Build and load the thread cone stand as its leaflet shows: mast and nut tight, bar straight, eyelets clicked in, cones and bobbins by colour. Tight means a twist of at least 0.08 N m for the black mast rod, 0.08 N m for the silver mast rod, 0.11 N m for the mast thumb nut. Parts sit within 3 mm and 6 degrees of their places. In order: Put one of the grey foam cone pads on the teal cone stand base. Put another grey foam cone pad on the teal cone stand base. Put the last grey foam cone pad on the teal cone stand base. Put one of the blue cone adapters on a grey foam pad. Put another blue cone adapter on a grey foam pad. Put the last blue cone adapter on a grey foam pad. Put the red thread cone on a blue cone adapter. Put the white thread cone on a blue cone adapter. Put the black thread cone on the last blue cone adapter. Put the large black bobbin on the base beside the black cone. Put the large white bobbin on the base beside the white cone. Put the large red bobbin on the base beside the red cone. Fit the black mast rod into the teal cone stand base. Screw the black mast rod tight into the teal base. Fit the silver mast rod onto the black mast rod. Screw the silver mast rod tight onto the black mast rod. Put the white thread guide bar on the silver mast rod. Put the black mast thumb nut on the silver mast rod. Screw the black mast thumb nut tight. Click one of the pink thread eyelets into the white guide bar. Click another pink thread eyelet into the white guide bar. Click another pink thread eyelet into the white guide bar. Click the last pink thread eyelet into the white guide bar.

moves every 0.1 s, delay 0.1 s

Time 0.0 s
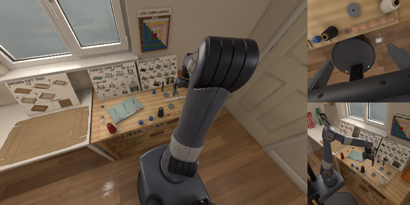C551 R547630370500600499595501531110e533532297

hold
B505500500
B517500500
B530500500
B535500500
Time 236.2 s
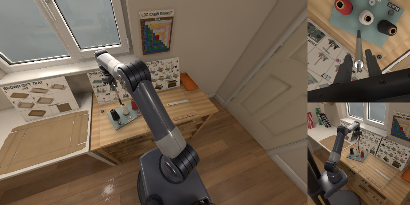C552 R427632387500600499479500402028e480557323

hold
R502487499
R504476499
R516475501500498500500
R531484503500497500500
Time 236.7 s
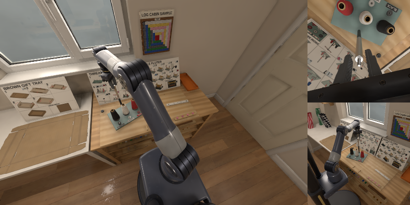C552 R429625387501600499480500402028e483554322

R545501505500496500500
R552519505500495500503
R554527506500494500500
R554528506501494500500
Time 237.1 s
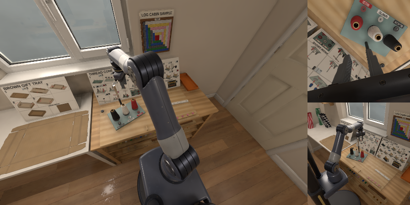C552 R447629389500600499486499401031e491549321

R555528506501495500500
R555528506500495500500
R554527506500495499500
R555528506500495499503
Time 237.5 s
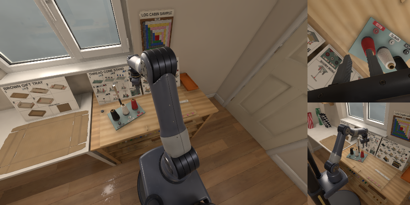C552 R471642392500600500494500400031e501545322

R555528506500494500500
R555528506500494500500
R555528506501495499500
R554528506501495499500
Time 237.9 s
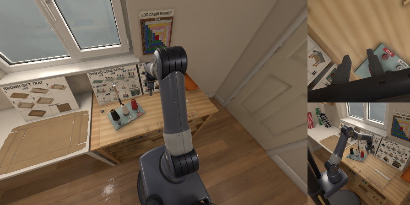C552 R495655394500600500503500400034e510546326

R554528506500495500500
R554528506500495500503
R555528506500495499500
R554527506501494499500
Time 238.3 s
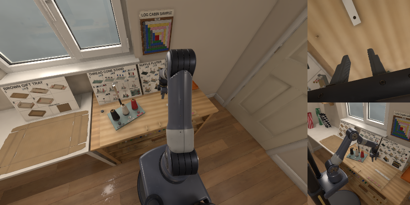C552 R518667397500600500511500401037e520551333

R555528506501494500500
R553528505500495500503
R553528505500495499500
R549526506501495499500
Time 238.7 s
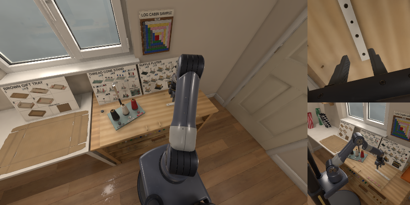C552 R542680399499600500519500402040e532559340

R534524504
R517521501500499500500
R506511500
hold
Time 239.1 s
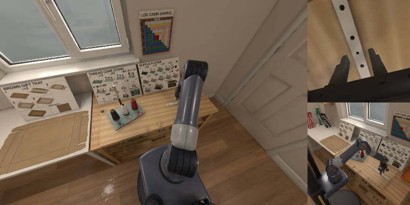C552 R554691401499600500523500403040e542569345

R499499499
hold
hold
hold
hold
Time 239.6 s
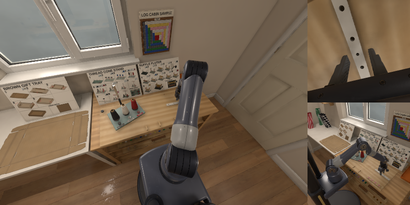C552 R554690401500600500523500403040e542568345

R499499499
hold
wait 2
R499505501
R499511501500500499500
